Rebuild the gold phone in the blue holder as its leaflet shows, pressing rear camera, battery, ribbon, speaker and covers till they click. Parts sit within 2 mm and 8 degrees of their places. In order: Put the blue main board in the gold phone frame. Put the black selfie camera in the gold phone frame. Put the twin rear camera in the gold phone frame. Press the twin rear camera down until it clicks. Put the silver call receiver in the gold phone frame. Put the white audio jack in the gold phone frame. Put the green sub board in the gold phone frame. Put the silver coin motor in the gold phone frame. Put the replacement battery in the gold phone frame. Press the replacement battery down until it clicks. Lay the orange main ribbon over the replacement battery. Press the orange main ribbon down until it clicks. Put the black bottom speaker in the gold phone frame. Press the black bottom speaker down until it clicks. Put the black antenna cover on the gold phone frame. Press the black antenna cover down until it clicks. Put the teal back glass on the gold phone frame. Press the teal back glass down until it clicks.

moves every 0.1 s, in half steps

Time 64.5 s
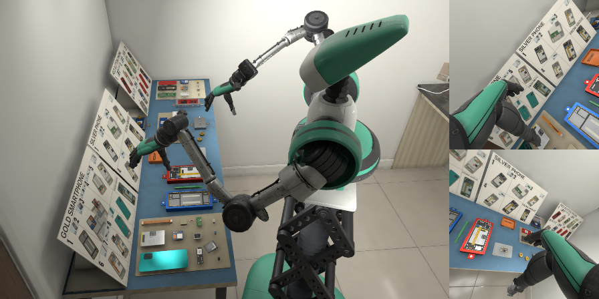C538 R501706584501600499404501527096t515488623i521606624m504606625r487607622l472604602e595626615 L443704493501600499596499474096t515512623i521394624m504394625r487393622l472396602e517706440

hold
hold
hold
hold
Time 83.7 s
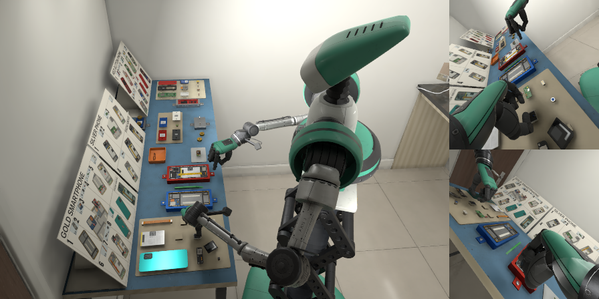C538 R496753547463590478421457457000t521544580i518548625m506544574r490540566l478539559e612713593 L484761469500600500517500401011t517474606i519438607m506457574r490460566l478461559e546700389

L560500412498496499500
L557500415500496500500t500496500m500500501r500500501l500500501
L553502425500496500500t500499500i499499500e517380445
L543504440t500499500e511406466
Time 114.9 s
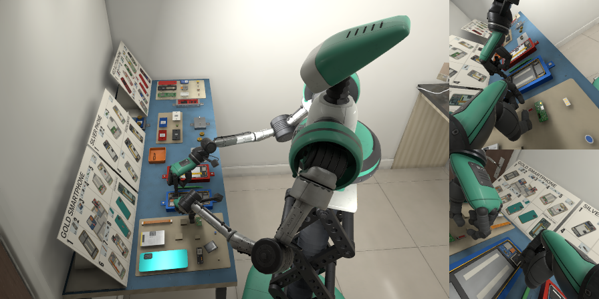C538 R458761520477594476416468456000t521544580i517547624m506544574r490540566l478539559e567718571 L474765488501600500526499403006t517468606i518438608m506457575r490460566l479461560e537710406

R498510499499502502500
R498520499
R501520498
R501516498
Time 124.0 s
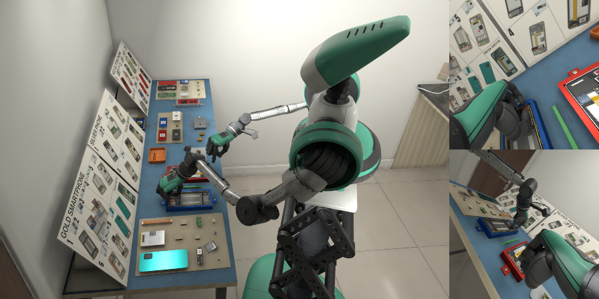C538 R495753558467590473428457446000t521544580i517547624m506544574r490540566l478539559e606704604 L451767517500600501598500518006t517468607i518438608m507457570r490459562l479460556e528715453

L514472488t500501500i500499500m500500502r500501502l500501501
L542474469m500500503r500500502l500500501
L569484450498498499500m500500503l500500502e529524429
L583492441r500500502l500500502e537524420
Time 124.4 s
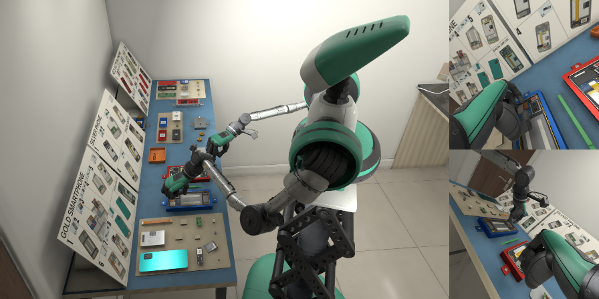C538 R494753558467590473428457446000t521544580i517547624m506544574r490540566l478539559e606704604 L457763513499600501598500518007t517469607i518437608m507457572r490459564l479460557e532719444

L588496439i500501500m500500501e547522423
L588498439497498498500e552516426
L588498439l500501501e550510428
L588500439m500500501e553504427
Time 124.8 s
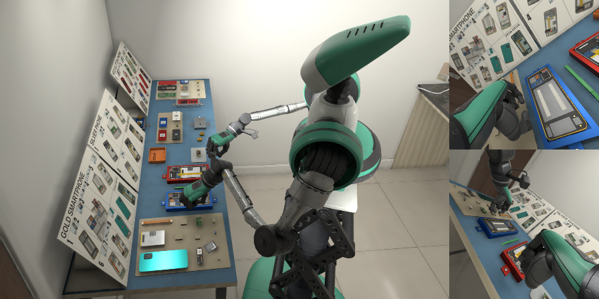C538 R495753558467590473428457446000t521544580i517547624m506544574r490540566l478539559e606704604 L476761500500600500598500519007t517469607i518437608m507457574r490460566l478460559e543722427

L585502439500498497500e552500429
L572502449e544494443
L552506462
L530512478498500499500
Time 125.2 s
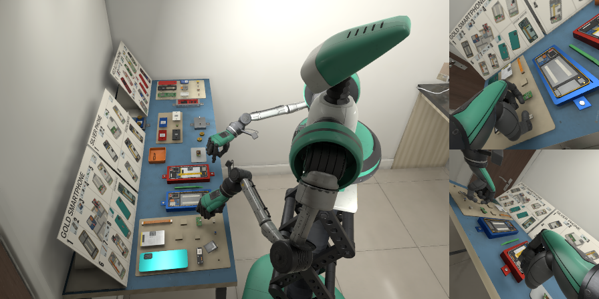C538 R495753558467590473428457446000t521544580i517547624m506544574r490540566l478539559e606704604 L493761488500600500598500520007t517469607i518438608m507457574r490460566l478461560e553722414

L512516491
L503512500498500499500
hold
hold
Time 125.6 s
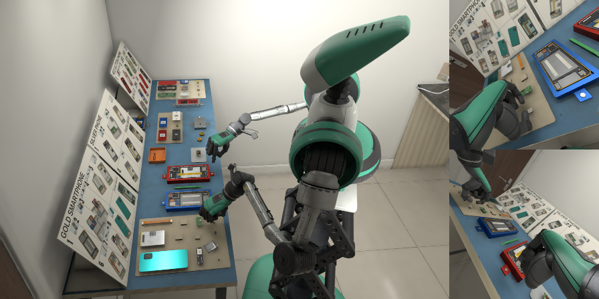C538 R495753558467590473428457446000t521544580i517547624m506544574r490540566l478539559e606704604 L495764486501600500598499520007t517469607i518438608m507457574r490460566l478461560e554721413

hold
hold
R504502472500510500500e508506493 L503514500t500499499i500502499
R509502446500520500500e516518482 L504526498t500498499i500503499m500500498r500500498l501499498
R509498442499520502500e522530469 L505526496t500499499i500501499m499500500r499500500l501500500
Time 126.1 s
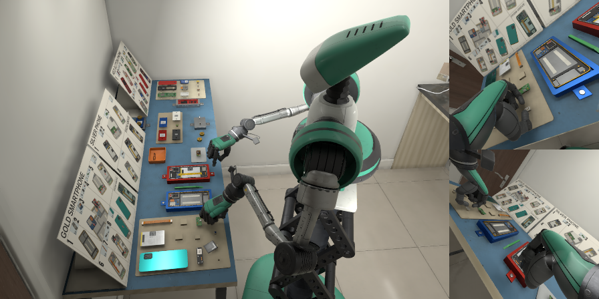C538 R496754551464590476423457453000t521544580i517547624m506544574r490540566l478539559e608706603 L496768486501600499598499520005t517468606i518439607m507457573r490460565l479461559e555721413

R508496453499516502500e522536459 L502518497t500498499i500501499m500500498r500500499l500500499
R504498475500510500500e513526470 L500508500t500499501i500500501m500500501r500500501l500500501
L500504500500498500500i500500501
hold
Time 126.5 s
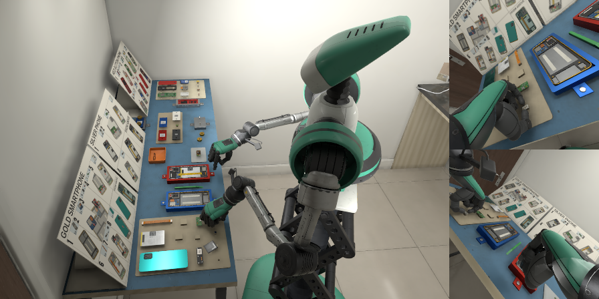C538 R496753547463590478420457457000t521544580i517547624m506544574r490540566l478539559e611711597 L496769485501600500598499521004t517467606i518439608m506457574r490460566l479461560e555722413

hold
Lt500498500i500503500
Lt500495500i500505500
Li500505500
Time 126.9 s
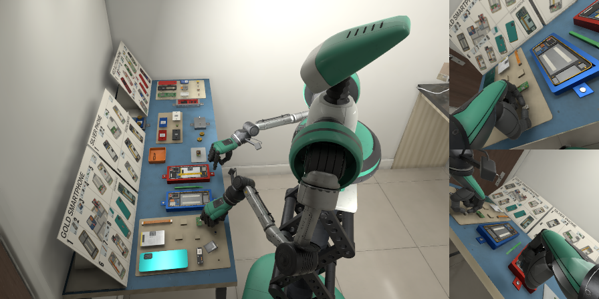C538 R496753547463590478421457457000t521544580i517547624m506544574r490540566l478539559e611711597 L496769485501600500598499521000t517464607i518443608m506457574r490460566l479461560e555722413

Li501505500
Li501505500
Lt500502499i500502499l500500499
L500500500i500502498m500500498r500500498l500500498
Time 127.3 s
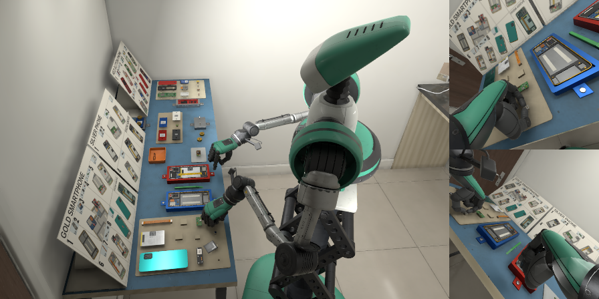C538 R496753547463590478421457457000t521544580i517547624m506544574r490540566l478539559e611711597 L496769485501600500598499521000t517464607i519445609m506457574r490460566l479461559e555722413

Lt501498498i501503498m500500497r500500497l500500497
hold
Lm500500497r500500498
Ll500499499
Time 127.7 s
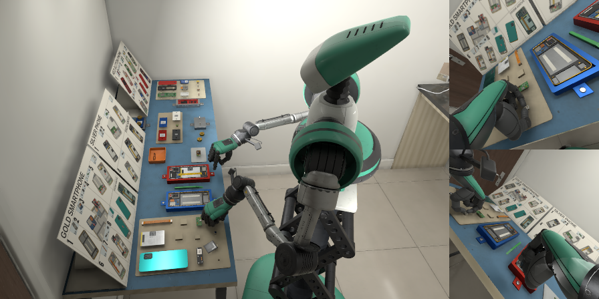C538 R496753547463590478421457457000t521544580i517547624m506544574r490540566l478539559e611711597 L496769485501600499598499521000t518464606i520446608m507457571r490460563l478461557e555722413

hold
hold
L500488500500504500500
L500478500500510500500
L500476503500520500500
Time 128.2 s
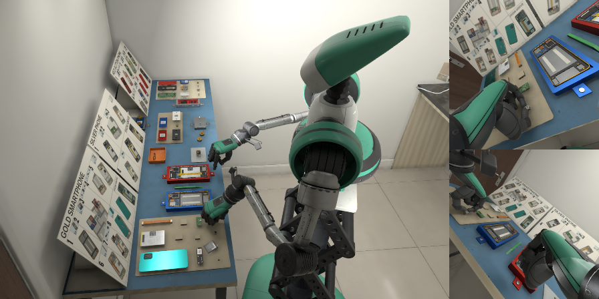C538 R496753547463590478421457457000t521544580i517547624m506544574r490540566l478539559e611711597 L496768486501600499598499519000t518464606i520446608m507457569r490460562l478460556e555721412

L498480506500530500500
L496486512503534500500
L495490514503536500500
L493492515501536498500
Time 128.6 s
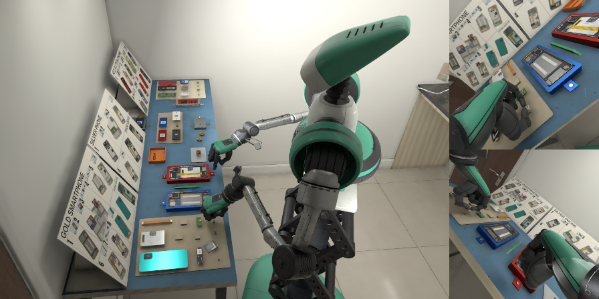C538 R496753547463590478421457457000t521544580i517547624m506544574r490540566l478539559e611711597 L495764487501600500600499497000t518464606i520446608m507457569r490460562l478460556e552718407

L492494517501534498500e476480482
L492496517503534500500e476478482
L493498515503534500500
L495498516503534500500
